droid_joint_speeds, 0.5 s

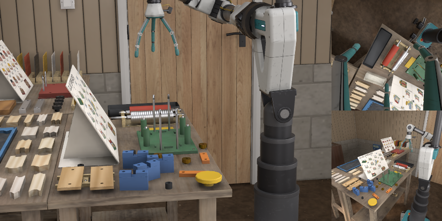R joints 144 90 -119 104 -84 112 105, 376 -475 273, 0 0 -100, 0 100 0, 175, tips 0 -96 200, 83 48 200, -83 48 200. Torso joints 330. Base. Camera 630 1812 588, -12 -96 -24, -99 13 -2

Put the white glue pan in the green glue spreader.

[-0.17, -0.17, -0.10, -0.11, 0.02, -0.28, -0.41, 0.09, 0.000, 0.024, 0.000, -0.020, -0.012, 0.000, 0.020, -0.012, 0.000, 0.000, 0.000, 0.001, 0.000]
